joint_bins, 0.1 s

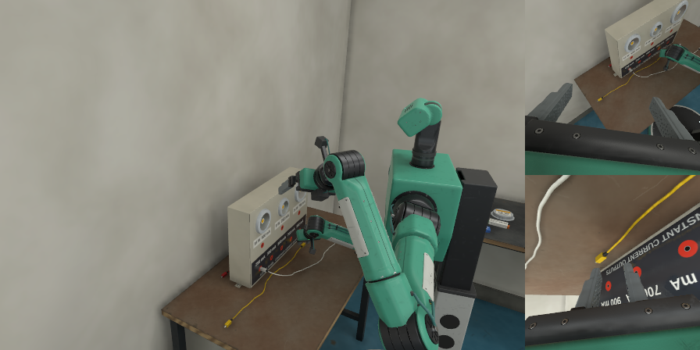R joints 2 0 -24 113 -40 -105 69, 485 -215 79, 33 -55 -77, 86 51 0, 32. L joints 14 81 42 123 -60 89 -18, 387 387 615, 56 -54 -63, -81 -54 -25, 110. Torso joints 741. Camera 206 1312 1048, 28 -88 -38, -95 -31 1

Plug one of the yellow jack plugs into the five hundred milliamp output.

125 123 139 125 121 133 128 74 128 128 128 128 128 128 128 255 128
